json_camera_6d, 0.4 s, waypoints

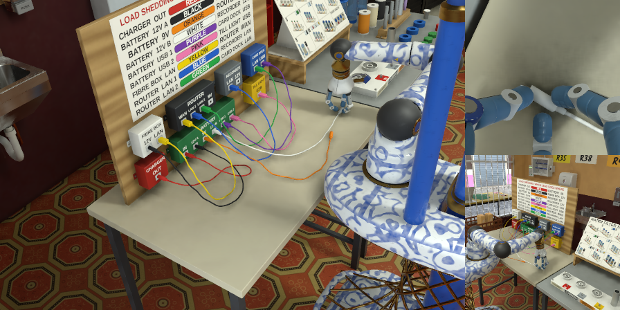R 400 -176 1780, 16 69 71, -49 68 -55, 19, tips 0 -18 146, 15 9 147, -15 9 146. Base. Camera 975, -8 -80 -60
{"arm": {"position": [0.400, -0.176, 1.780], "rotation": [0.856, 0.263, -0.445, -0.493, 0.676, -0.548], "gripper": 0.019, "thumb": [0.000, -0.018, 0.146], "index": [0.015, 0.009, 0.147], "middle": [-0.015, 0.009, 0.146]}, "base": [0.000, 0.000, 0.000]}

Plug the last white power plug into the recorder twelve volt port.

{"arm": {"position": [0.401, -0.173, 1.785], "rotation": [0.854, 0.270, -0.446, -0.497, 0.679, -0.541], "gripper": 0.019, "thumb": [0.000, -0.018, 0.147], "index": [0.016, 0.009, 0.147], "middle": [-0.015, 0.009, 0.147]}, "base": [0.000, 0.000, 0.000]}
